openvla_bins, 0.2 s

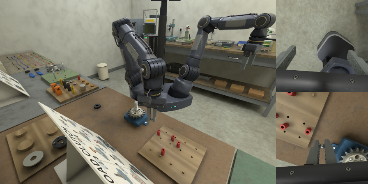R 59 114 561, 2 87 49, -97 -9 20, 10. L 623 -153 745, 2 87 49, -79 31 -52, 110. Base. Camera 464, -1 -87 -49

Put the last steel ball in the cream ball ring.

100 111 149 128 136 132 17 128 128 128 128 128 128 255 128 128 128
